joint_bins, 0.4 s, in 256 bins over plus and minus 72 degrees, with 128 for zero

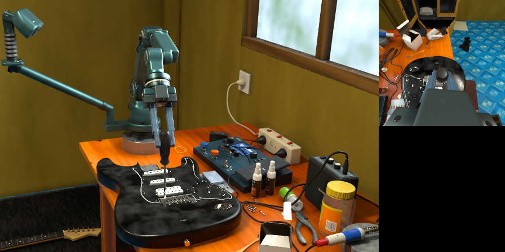R joints 6 26 77 -3 36 5, 457 -96 924, 64 -10 -76, -16 -99 -1, 23. Camera 1474 -485 1359, -86 38 -34, 40 92 3

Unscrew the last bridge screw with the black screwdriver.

145 143 95 166 160 63 0
